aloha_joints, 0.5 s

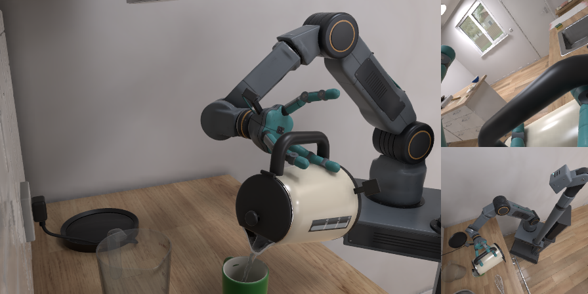R joints -42 40 91 29 135 -24, 243 487 306, -87 48 5, 14 35 -93, 126, tips 0 -79 147, 38 50 150, -59 41 149. Torso joints 539. Camera 189 1173 497, 31 -90 -30, -94 -33 2
[-0.735, 0.699, 1.586, 0.513, 2.357, -0.425, 0.89, 0.000, -0.079, 0.147, 0.038, 0.050, 0.150, -0.059, 0.041, 0.149, 0.539]

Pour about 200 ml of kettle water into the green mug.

[-0.736, 0.697, 1.563, 0.518, 2.351, -0.374, 1.00, 0.000, -0.078, 0.146, 0.109, 0.039, 0.121, -0.109, 0.038, 0.121, 0.540]
